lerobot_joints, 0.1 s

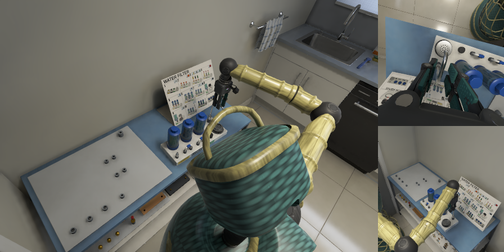R joints 109 69 79 107 99 96 -156, 675 -440 217, -3 -1 -100, -22 98 0, 28. Torso joints 555. Camera -1 203 986, 56 -39 -73, -46 -88 11
{"j1.pos": 109.3, "j2.pos": 69.4, "j3.pos": 78.5, "j4.pos": 106.6, "j5.pos": 98.8, "j6.pos": 96.0, "j7.pos": -155.5, "grip.pos": 25, "t1.pos": 554.7}

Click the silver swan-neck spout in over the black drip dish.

{"j1.pos": 109.6, "j2.pos": 69.1, "j3.pos": 78.5, "j4.pos": 106.4, "j5.pos": 99.0, "j6.pos": 96.6, "j7.pos": -155.5, "grip.pos": 25, "t1.pos": 554.8}
